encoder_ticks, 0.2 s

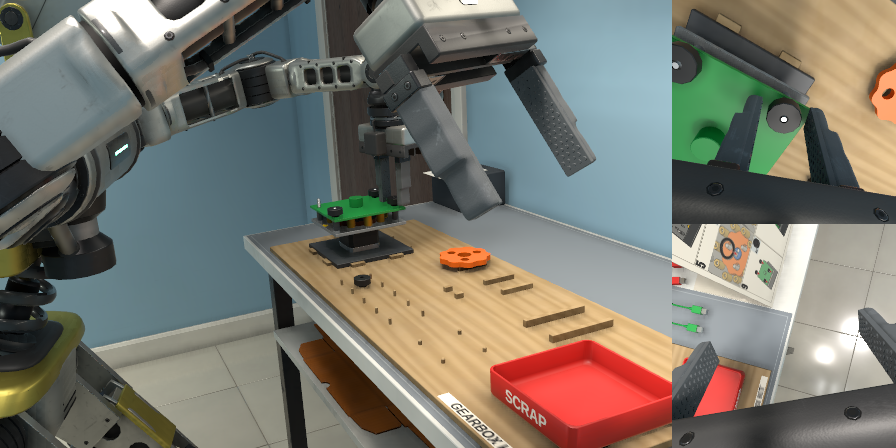R joints 126 70 -96 88 -110 102 -123, 470 -514 289, 37 -41 -83, -74 -67 0, 110. L joints 102 40 -96 87 99 -92 80, 499 206 106, 0 0 -100, 55 -83 0, 34. Torso joints 302. Base. Camera 328 -906 378, 6 96 -27, 99 -8 -8
3478,2845,957,3045,798,3207,644,110,3203,2507,956,3035,3170,1000,2954,34,302,0,0,2048

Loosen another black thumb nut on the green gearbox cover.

3477,2846,956,3046,797,3206,645,110,3199,2508,962,3036,3166,998,2614,34,302,0,0,2048
